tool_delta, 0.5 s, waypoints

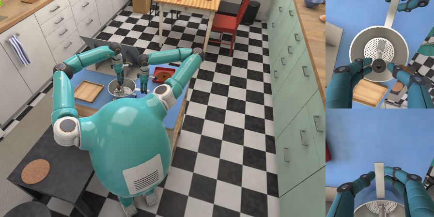R -86 944 970, -1 100 1, -13 1 -99, 17, tips 0 -18 145, 12 16 145, -12 17 146. L -241 887 989, 1 100 -1, 8 -1 -100, 33, tips 0 26 145, 12 -25 146, -12 -25 147. Base. Camera 1031, 2 76 65, 100 -3 0

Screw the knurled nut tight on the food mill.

R500500499500500500485t500512496i500489495m500493498 L502498499500500362501t500499500i500500500m500499500 B500500500
